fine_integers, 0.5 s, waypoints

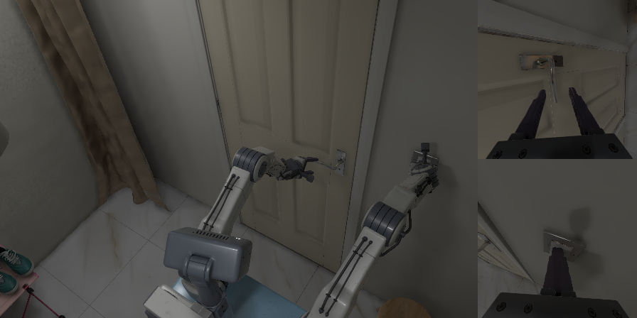R 1030 -197 1210, 77 18 -61, 27 -96 6, 0. L 955 187 1049, 77 -14 -63, -63 0 -77, 47. Camera -47 -330 2388, 49 45 -75, 57 -81 -11
102999,-19732,121034,-27259,-4190,-13519,0,95505,18662,104858,-16697,17858,-9398,4698

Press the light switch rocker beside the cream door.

97902,-23061,119487,-27221,-4134,-13750,5991,100536,18859,101719,-16706,17865,-9392,4698
